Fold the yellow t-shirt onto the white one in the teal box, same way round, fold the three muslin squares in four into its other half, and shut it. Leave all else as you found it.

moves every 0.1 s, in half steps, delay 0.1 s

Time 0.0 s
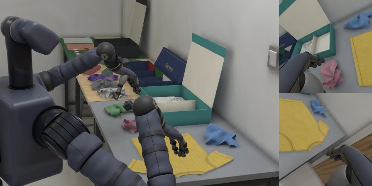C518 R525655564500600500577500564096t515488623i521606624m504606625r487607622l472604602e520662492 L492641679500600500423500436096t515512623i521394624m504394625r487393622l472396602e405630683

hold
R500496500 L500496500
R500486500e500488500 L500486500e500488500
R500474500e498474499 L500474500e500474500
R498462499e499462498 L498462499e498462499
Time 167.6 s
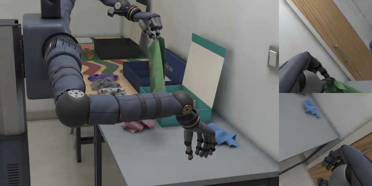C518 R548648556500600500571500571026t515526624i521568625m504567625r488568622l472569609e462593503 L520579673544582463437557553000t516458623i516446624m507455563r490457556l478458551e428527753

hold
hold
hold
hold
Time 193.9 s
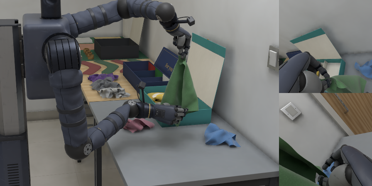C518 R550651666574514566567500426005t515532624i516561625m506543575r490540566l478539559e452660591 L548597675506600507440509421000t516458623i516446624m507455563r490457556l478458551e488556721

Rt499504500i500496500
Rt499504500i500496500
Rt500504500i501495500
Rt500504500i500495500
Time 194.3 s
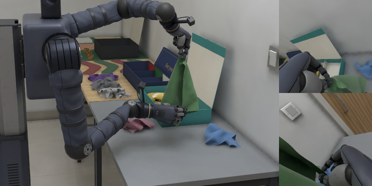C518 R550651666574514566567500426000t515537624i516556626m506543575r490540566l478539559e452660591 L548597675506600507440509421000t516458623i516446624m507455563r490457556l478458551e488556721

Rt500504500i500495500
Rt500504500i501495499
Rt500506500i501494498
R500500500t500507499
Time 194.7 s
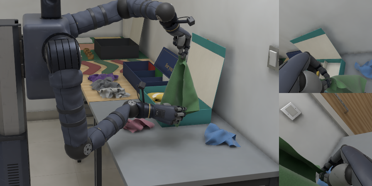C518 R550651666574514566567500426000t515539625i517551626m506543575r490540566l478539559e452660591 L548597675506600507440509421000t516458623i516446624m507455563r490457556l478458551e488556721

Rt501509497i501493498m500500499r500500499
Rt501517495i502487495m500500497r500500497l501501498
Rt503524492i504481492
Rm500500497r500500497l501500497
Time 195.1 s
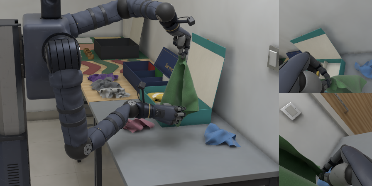C518 R550651666574514566567500426000t514539626i517550625m506543573r490540565l479540558e452660591 L548597675506600507440509421000t516458623i516446624m507455563r490457556l478458551e488556721

Rm500500497r500500497l500500498
Rm500500497r500500497l500500498
Rm500500497r500500497l500500498
Rm500500497r500500497l501501498
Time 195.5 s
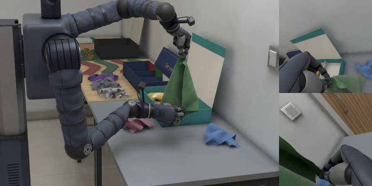C518 R550651666574514566567500426000t514540626i517550625m506543569r490540561l479540555e452660591 L548597675506600507440509421000t516458623i516446624m507455563r490457556l478458551e488556721

R499500498m500500497l500501498
R498498493m500500497r500501497l500501498
R498498487m500500497l500501498
R496498480m500501498
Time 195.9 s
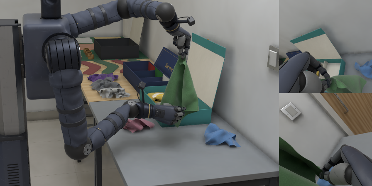C518 R549651665574514566567500426000t514540626i517550625m506543565r490541558l478541552e451661589 L548597675506600507440509421000t516458623i516446624m507455563r490457556l478458551e488556721

R494496477r500501499l500501499
R494496477m500501499
R496496478r499501499
R496496478r499502499e499502475
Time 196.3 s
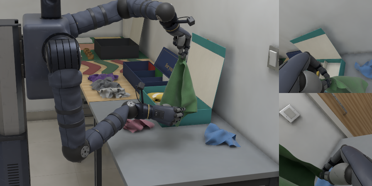C518 R548650661574514566567500426000t514540626i517550625m506545563r490542556l478542551e449661586 L548597675506600507440509421000t516458623i516446624m507455563r490457556l478458551e488556721

R495496482
R496498486
R498500491
R499500496
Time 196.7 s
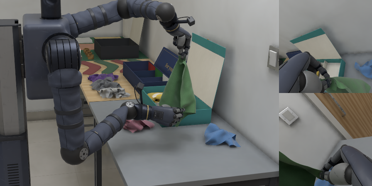C518 R548650657574514566567500426000t514540626i517550625m506545563r490543556l478542551e449661582 L548597675506600507440509421000t516458623i516446624m507455563r490457556l478458551e488556721

hold
hold
R502496494496496501500 L500500500500504500500
R506490487489492501500 L501498502500508500500e494488506
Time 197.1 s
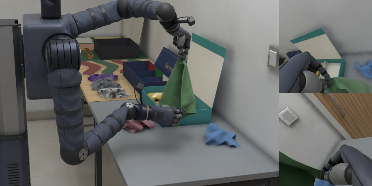C518 R548649657573515567568500426000t514540626i517550625m506545563r490543556l478542551e449661581 L548597675506600507439509422000t516458623i516446624m507455563r490457556l478458551e488556721

R508482480485490500500 L501498502502514499500e486474512
R509476476481488501500e536492450 L501498502502518499500
R512474474477484501500e547488443 L501500502501520498500
R514476475477484501500e546486445 L505500504501518498500
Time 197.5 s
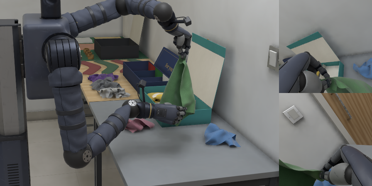C518 R549645652567525570574490433000t514540626i517550625m506545563r490543556l478542551e456660572 L548597676507599507430510430000t516458623i516446624m507455563r490457556l478458551e485553724

R511478476477484501500e543484448 L505500504501520498500
R511476478477484501500e542480450 L503500505502520499500
R511476476479486502500e544476451 L501500504502520499500
R513476477479486502500 L503500503501520498500
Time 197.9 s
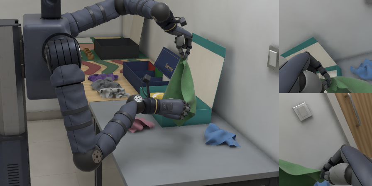C518 R552641647558538572581481444000t514541626i517550625m506545563r490543556l478542551e465655561 L549597677510599508420512441000t516458623i516446624m507455563r490457556l478458551e483553728

R513478477477484501500 L504500501501520498500
R515476477477484501500t503522492 L503500503501518498500
R513476479479486502500 L503502503501516498500
R513478479479486502500 L503504503501514498500
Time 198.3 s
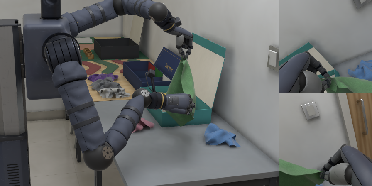C518 R554637642550550571587474457000t513541626i517550625m506545563r490543556l478542551e475648551 L550597677512599507413514452000t516458623i516446624m507455563r490457556l478458551e481554732

R515478479477484501500 L503506503501514498500
R517478480477484501500 L503510503501514498500
R515480479477486501500 L505512504501514498500
R515480479479486502500 L505514504501514498500
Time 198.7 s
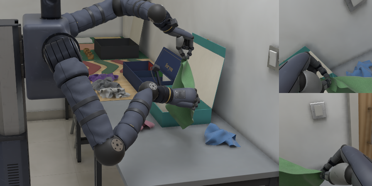C518 R557633638542562566591468472000t513541626i517550625m506545563r490543556l478542551e484639543 L551599678514599506409515461000t516458622i517446624m507455563r490457556l478458551e480556735

R517478480479486502500 L503514505501512498500
R517478480477484501500e537444467 L503516503501512498500
R516478482477484501500e536444471 L504518501501514498500
R515478484479484502500e531448480 L505516504501514498500
